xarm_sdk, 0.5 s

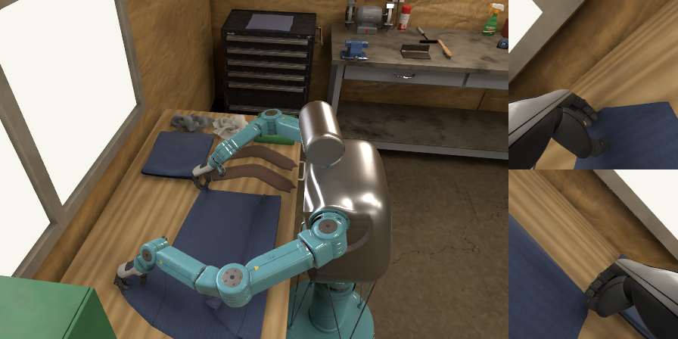R 595 -194 853, 0 0 -100, 100 -1 0, 0, tips 16 41 123, 21 56 125, 4 54 124. L 716 301 842, 0 0 -100, -99 -13 0, 37, tips 15 -21 124, 22 -73 126, 4 -73 125. Base. Camera 224 1002 1979, 10 -76 -64, -99 -13 1
right.set_servo_cartesian([594.8, -194.0, 852.9, 179.9, 0.0, 89.5])
right.set_gripper_position(0)
right.move_thumb(15.6, 41.5, 123.0)
right.move_index(20.6, 55.5, 124.9)
right.move_middle(3.8, 54.1, 124.4)
left.set_servo_cartesian([715.8, 300.6, 842.1, 179.9, -0.2, -82.4])
left.set_gripper_position(326)
left.move_thumb(14.5, -21.1, 124.3)
left.move_index(21.6, -72.8, 125.7)
left.move_middle(4.2, -73.0, 125.3)
base.move(0.0, 0.0, 0.0)

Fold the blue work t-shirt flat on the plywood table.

right.move_thumb(17.3, 56.8, 116.5)
right.move_index(19.9, 42.8, 119.8)
right.move_middle(4.3, 49.5, 122.4)
left.set_servo_cartesian([714.7, 300.8, 837.6, 179.9, -0.2, -82.5])
left.set_gripper_position(327)
left.move_thumb(14.7, -21.2, 124.3)
left.move_index(21.5, -72.9, 125.7)
left.move_middle(4.3, -72.9, 125.3)
